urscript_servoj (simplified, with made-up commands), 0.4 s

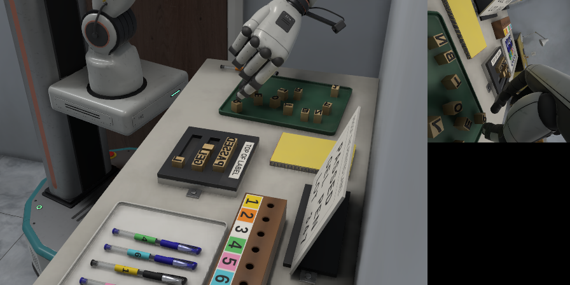R joints -10 19 95 -86 117 38, 522 -91 64, -54 -27 -80, 35 -93 8, 7, tips 29 44 177, 30 87 178, 7 57 90, -14 54 83, -30 54 78. Torso joints 295. Camera 1029 -981 598, -46 70 -55, 84 54 -2
servoj([-0.1790, 0.3372, 1.6500, -1.4949, 2.0349, 0.6636])
rq_move(242)
set_thumb([0.029, 0.044, 0.177])
set_index([0.030, 0.087, 0.178])
set_middle([0.007, 0.057, 0.090])
set_ring([-0.014, 0.054, 0.083])
set_little([-0.030, 0.054, 0.078])
set_torso([0.295])

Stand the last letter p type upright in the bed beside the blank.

servoj([-0.0603, 0.4446, 1.4434, -1.4936, 2.3774, 0.7950])
